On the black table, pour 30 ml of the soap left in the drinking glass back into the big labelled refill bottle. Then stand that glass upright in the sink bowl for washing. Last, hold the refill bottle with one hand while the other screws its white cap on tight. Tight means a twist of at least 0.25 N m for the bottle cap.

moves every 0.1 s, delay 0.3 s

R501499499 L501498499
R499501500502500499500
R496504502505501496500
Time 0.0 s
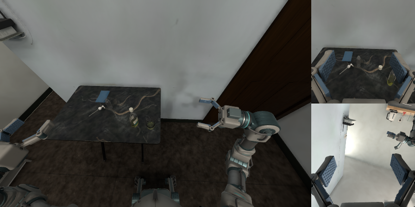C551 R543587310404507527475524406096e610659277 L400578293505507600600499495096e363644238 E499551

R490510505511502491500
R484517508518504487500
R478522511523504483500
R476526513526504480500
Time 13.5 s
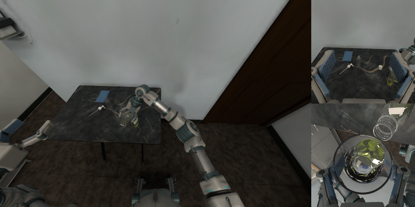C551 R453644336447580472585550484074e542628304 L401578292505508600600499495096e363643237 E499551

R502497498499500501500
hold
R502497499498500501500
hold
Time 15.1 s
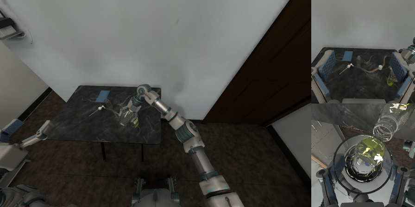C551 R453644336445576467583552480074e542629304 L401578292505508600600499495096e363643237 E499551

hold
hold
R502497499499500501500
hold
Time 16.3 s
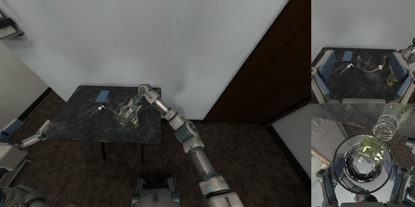C551 R454643336443573463582553478074e541629304 L401578292505508600600499495096e363643237 E499551

hold
hold
R501497498499500501500
hold
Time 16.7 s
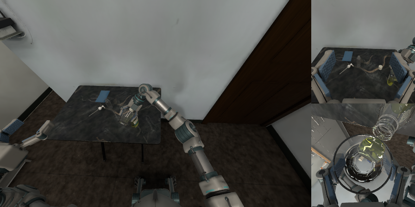C551 R454643336442571461581553476074e541629304 L401578292505508600600499495096e363643237 E499551

R502497499499500501500
hold
R502497499498500501500
hold
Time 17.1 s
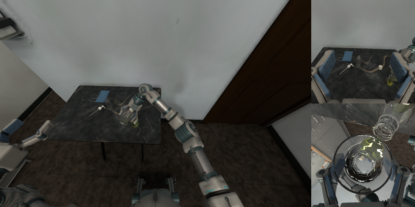C551 R454643336441570460581554476074e541629304 L401578292505508600600499495096e363643237 E499551

hold
R502497498499500501500
hold
R502497499499500501500
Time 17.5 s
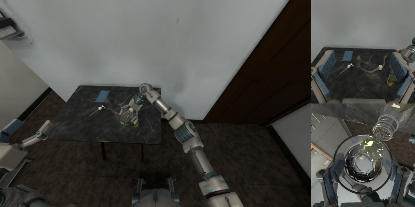C551 R454643336441569459580554475074e540629304 L401578292505508600600499495096e363643237 E499551

R501497499499500501500
R501497499
R502497499499500500500
R502497499498500500500
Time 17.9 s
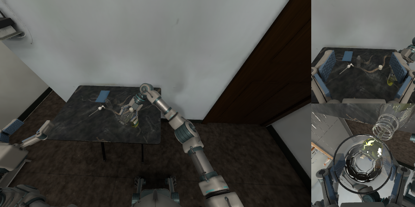C551 R454642337440568458580555474074e541629304 L401578292505508600600499495096e363643237 E499551

R502498499498500501500
hold
R502497499499501501500
hold
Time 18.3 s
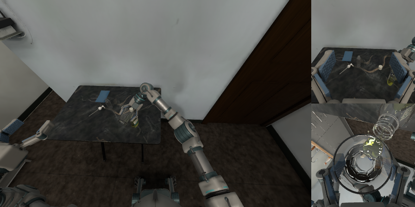C551 R454642337440567456580554473074e540629304 L401578292505508600600499495096e363643237 E499551

R502497499499500501500
hold
hold
hold
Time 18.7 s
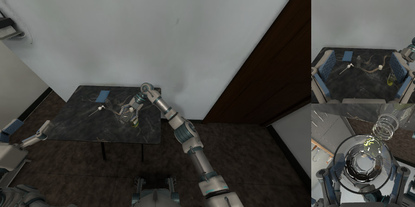C551 R454642337439566456579555472074e540629304 L401578292505508600600499495096e363643237 E499551

hold
hold
hold
R502498498499500500500
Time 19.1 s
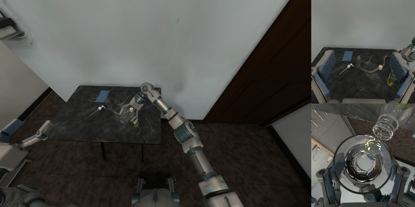C551 R454642337439565455579555472074e540629304 L401578292505508600600499495096e363643237 E499551

hold
hold
hold
hold
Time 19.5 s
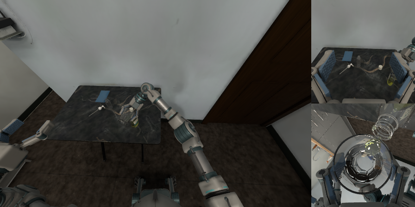C551 R454642337439565455579554471074e540629304 L401578292505508600600499495096e363643237 E499551

hold
hold
hold
R501498497502500500500
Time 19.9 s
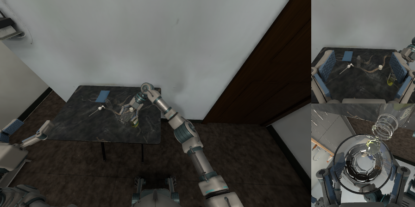C551 R454642337439565455579554471074e540629304 L401578292505508600600499495096e363643237 E499551

R501499497503500499500
R502500497505500497500
R501500497508500496500
R500501497511500495500
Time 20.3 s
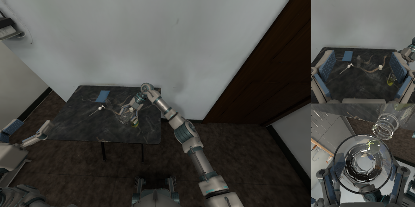C551 R454642337439566456579555472074e540629304 L401578292505508600600499495096e363643237 E499551

R500501496512500494500
R500501496514500493500
R501500496515500492500e499496500
R500498495515500492500e497494500
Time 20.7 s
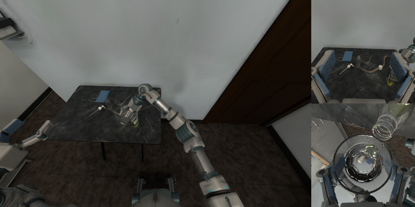C551 R454643336444575465583552479074e542629304 L401578292505508600600499495096e363643237 E499551

R499497494514500492500
R499494494515500492500
R498492493515500492500
R498491492516500492500
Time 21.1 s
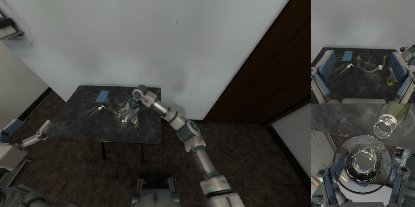C551 R453644335453587484588546490074e543627305 L401578292505508600600499495096e363643237 E499551

R498491492516500492500
R499490493515500492500
R499490493515500492500
R502490495515500492500
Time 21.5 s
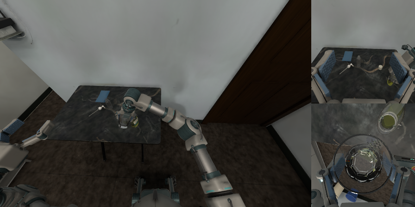C551 R452642332464593505593536500074e543622305 L401578292505508600600499495096e364643237 E499551

R506491497515500492500
R515491503515501492500
R525491509515501491500
R534491514515501491500
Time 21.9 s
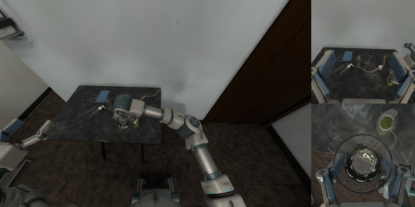C551 R452638331476593527597523506074e541615305 L401578292505508600600499495096e364643237 E499551

R540492517515501492500e524494503
R543494520513502493500
R544496521510504494500
R545499522506505496500
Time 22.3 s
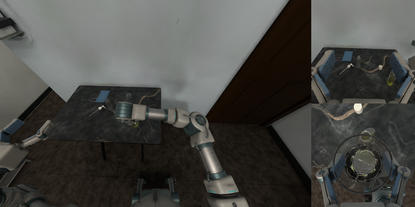C551 R463635336488587549599509509074e547609305 L401578293505508600600499495096e364643237 E499551

R546502522503506498500
R548505522502506499500
R548506522501507499500
R548506523500507500500
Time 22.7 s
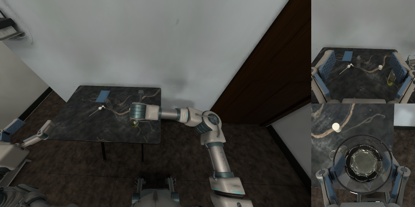C551 R482635346497580560600501504074e560608307 L401578293505508600600499495096e364644238 E499551

R548506523500507500500e530509495
R548506523500507500500e528510494
R547506522500507500500e524507494
R543504520500506500500e521506494
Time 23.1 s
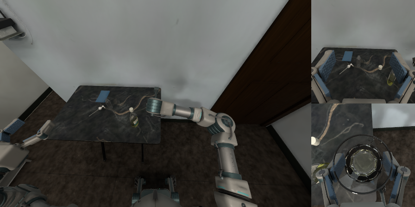C551 R502639356503580561600500494074e576610305 L401578293505508600600499495096e363644238 E499551

R537504517500505500500
R526502512501504500500
R517500507
R508499502500501499500
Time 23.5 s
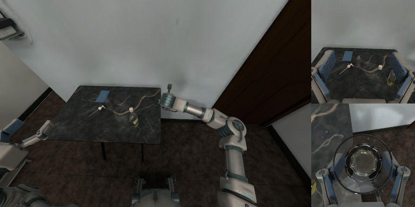C551 R521642366509580560599500485074e588613302 L401578292505508600600499495096e363644237 E499551

R503498500
hold
hold
hold
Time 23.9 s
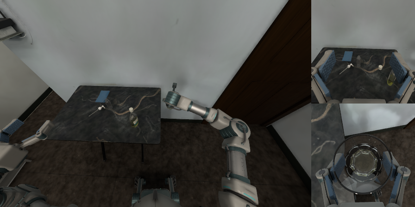C551 R527643369511580559598499482074e592614300 L400578292505508600600499495096e363644237 E499551

hold
hold
hold
hold
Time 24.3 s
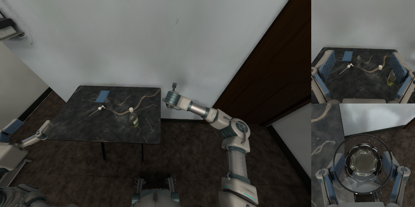C551 R527643369512580559598499482074e591614301 L400578292505508600600499495096e363644237 E499551

hold
hold
hold
hold
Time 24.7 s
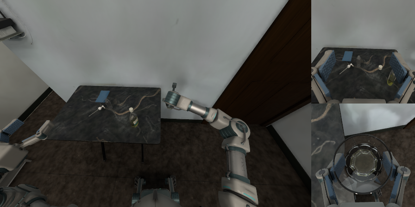C551 R527643369511580559598499482074e591614301 L400578292505508600600499495096e363644237 E499551

hold
hold
E504499
E521496
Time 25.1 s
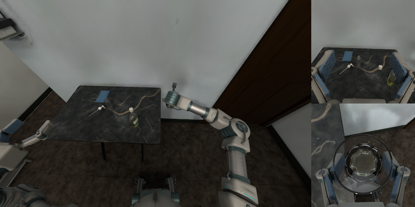C551 R527643369511580559598499482074e591614301 L400578292505508600600499495096e363644237 E499551

E549492
E581486
E612481
R500498498501500500500 E636477
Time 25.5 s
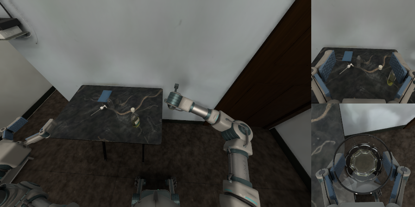C551 R533643368514580559597499478074e594614296 L403578297510508599600499490096e363644243 E501551

R500498498 E651474
E656474
E650474
E635477
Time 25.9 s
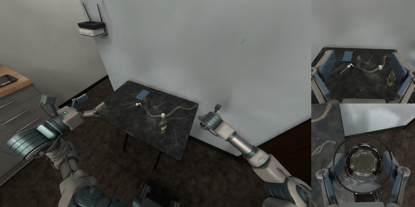C546 R592645336540579546576500435074e614616244 L444579333554508584584499446096e384645304 E529546

E610481
E579487
hold
hold
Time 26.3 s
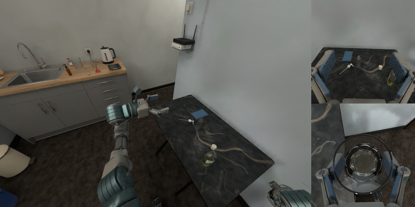C540 R637647260560579514523500403074e600618173 L516582345593508535536499407096e451648357 E565540

hold
hold
hold
hold
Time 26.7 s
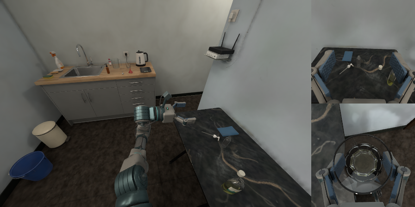C538 R640647231561579501502500400074e587619154 L540582339599508515516499401096e478648364 E577538

hold
R499497499 L499497498
R499492499e499492502 L498493498e499497499
R498484499e497483502 L497486498500500499500e499491498
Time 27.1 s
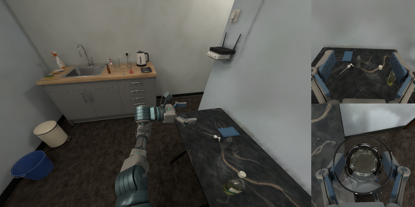C538 R640647231561579501502500400074e586619153 L540582339599508515515499401096e478648364 E577538

R498476498e495475502 L496479498e498485498
R498473498501500499500e495473502 L496474498e496479499
R499469499e495470503 L498470499e494473500
R499474499e495473504 L499474499e496477499
